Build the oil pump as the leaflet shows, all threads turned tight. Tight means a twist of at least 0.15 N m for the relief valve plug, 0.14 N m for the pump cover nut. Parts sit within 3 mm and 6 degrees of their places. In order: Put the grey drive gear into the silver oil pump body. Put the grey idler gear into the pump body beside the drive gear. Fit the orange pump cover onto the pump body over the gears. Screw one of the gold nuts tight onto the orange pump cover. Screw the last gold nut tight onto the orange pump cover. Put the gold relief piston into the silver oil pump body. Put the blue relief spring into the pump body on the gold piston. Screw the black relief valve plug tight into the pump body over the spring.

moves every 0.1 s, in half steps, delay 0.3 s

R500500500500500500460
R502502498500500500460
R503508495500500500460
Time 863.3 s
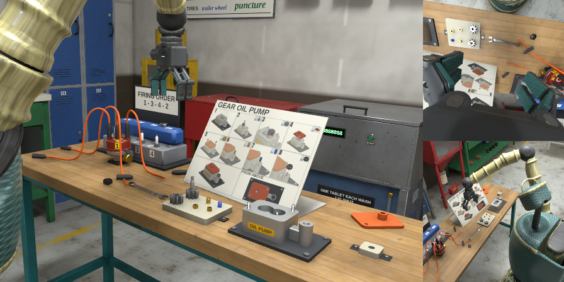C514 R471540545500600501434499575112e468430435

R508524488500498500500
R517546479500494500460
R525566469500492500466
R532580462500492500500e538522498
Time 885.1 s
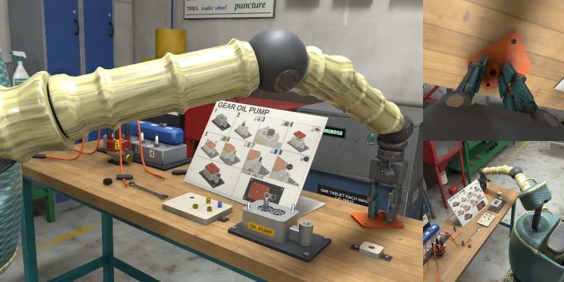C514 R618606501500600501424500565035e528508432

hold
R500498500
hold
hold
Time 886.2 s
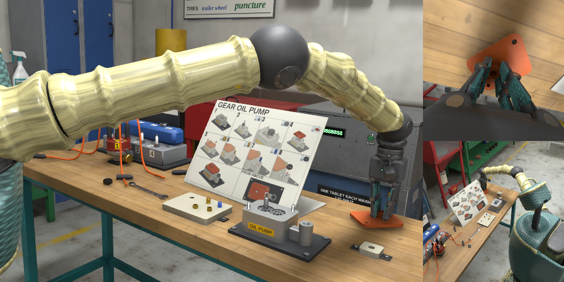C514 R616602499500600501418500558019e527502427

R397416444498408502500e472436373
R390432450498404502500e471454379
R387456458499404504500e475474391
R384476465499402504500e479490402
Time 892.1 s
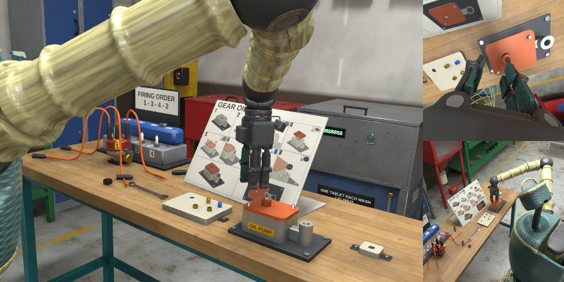C514 R524581487500600501538501408040e516482374

R425556545500452502500
R450536529500468502500
R476518514502484502500
R491506506502494500500
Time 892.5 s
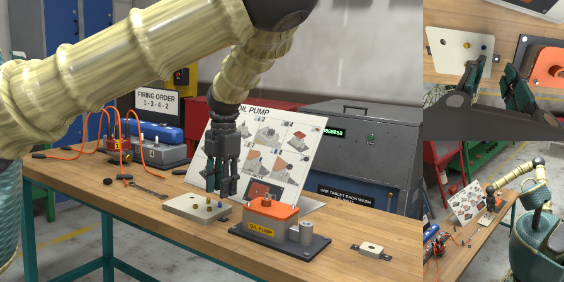C514 R507592498500600500570500428040e519482387

hold
hold
hold
hold
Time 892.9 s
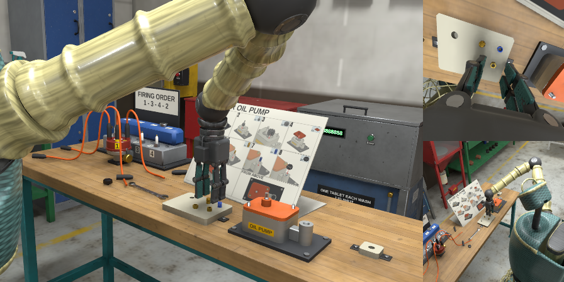C514 R502595501500600501578500437040e521483395

hold
hold
R498506500500500500479
R498514500500502500500
R500528500500506502500
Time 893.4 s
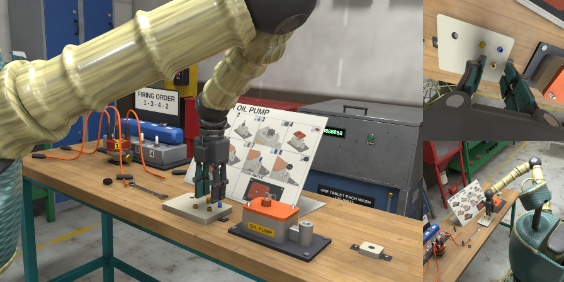C514 R502595501500600501577500437040e521483394

R500538500500510502500
R500532500500508500500e508514511
R500516500
R500506500
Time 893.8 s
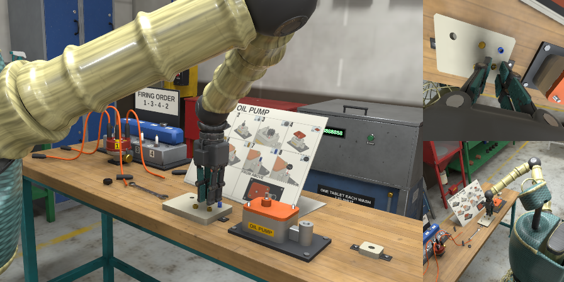C514 R502600501499600501575501434019e522485397

R498502500500502500481
R498502500
hold
hold
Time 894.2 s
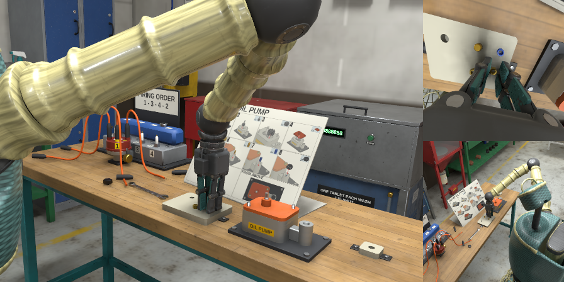C514 R502603501499600501574501433019e522486397

hold
hold
hold
R500494500
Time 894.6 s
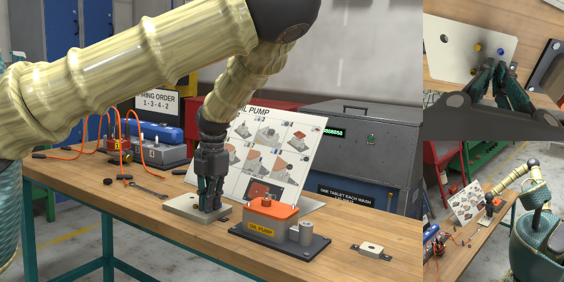C514 R502604501499600501573501432008e522486397

R500484500
R507462495500496500500
R516442485500492500500e490488455
R537426465500484500500e489498423
R558424446500474500500
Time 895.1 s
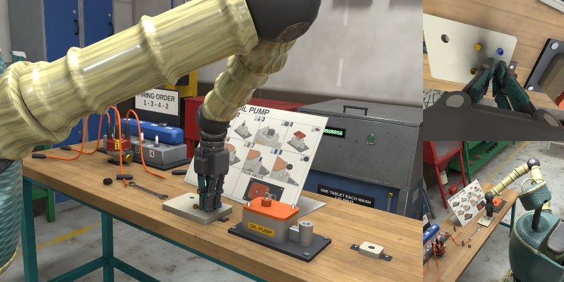C514 R502602501499600501573501432008e522485397

R571436431500468500500
R573462429498466498500
R565490438498470498500e494538428
R551510453498476498500
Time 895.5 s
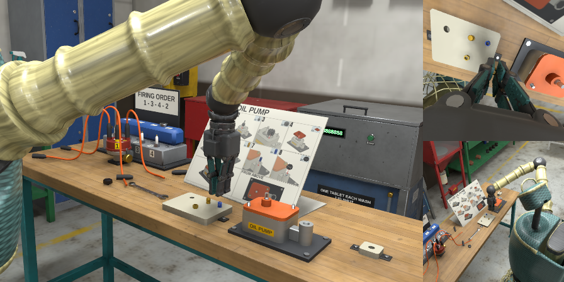C514 R512586491499600502583502444008e518486375

R530520473498486500500
R510518490
R502510500500498498500
R500504500
